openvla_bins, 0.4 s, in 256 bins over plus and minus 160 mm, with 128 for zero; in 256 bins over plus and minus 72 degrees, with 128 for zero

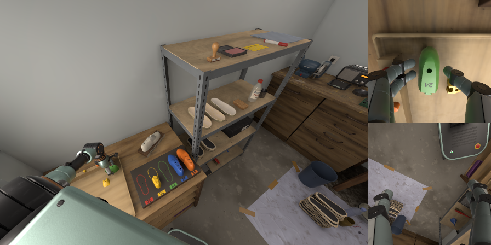R 308 559 493, 10 71 69, -87 -28 41, 126, tips 0 -75 146, 12 74 147, -12 74 147. L -476 304 853, 0 70 71, 48 63 -62, 48, tips 0 33 146, 12 -32 147, -12 -31 147. Base. Camera 1680, 0 -70 -72

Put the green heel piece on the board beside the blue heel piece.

128 128 128 128 128 128 255 128 128 128 128 128 128 128 128 128 128 128 128 128 128 128 82 128 124 128 128 131 128 128 132 128 128 128 128
